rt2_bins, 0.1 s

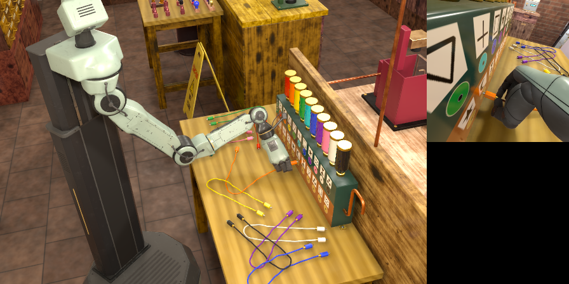R 515 512 28, 19 37 -91, 73 -67 -12, 0, tips 22 46 128, 25 65 130, 8 53 86, -13 49 76. Base. Camera 1251 -811 1331, -52 60 -61, 78 62 -6

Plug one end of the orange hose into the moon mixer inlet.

0 128 128 128 128 128 128 255 128 128 128 128 128 128 128 128 127 128 128 128 128 128 128
